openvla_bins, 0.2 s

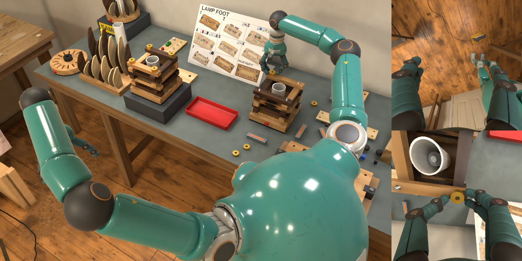R 328 -255 1494, 6 69 72, -92 -24 31, 29, tips 0 -24 145, 12 23 147, -12 23 147. L -351 95 975, 6 68 73, 84 -42 33, 126, tips 0 75 145, 12 -74 147, -12 -74 147. Base. Camera 1112, -5 -69 -73

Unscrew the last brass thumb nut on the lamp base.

127 129 128 134 188 192 59 128 128 128 128 128 128 128 128 128 128 128 128 128 128 128 255 128 128 128 128 128 128 128 128 128 128 128 128
